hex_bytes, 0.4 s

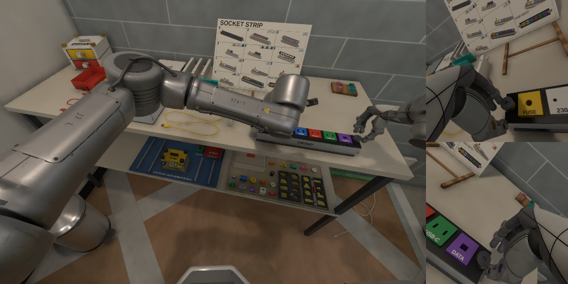R 513 447 429, 0 100 -1, 15 1 99, 28, tips 15 27 134, 25 71 135, 7 72 135, -11 43 71. L 167 447 474, 0 100 1, 26 1 -97, 25, tips 16 -32 134, 25 -75 136, 7 -72 135, -12 -46 63. Base. Camera 1368, 0 75 66, 100 0 0

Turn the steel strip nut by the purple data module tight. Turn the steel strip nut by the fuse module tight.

94B67C80A800800800C238088217FE80E82E81380080080080080080095C6797FC800800800BC77F78338048008008008017E47FB80C81F84E8008027FB
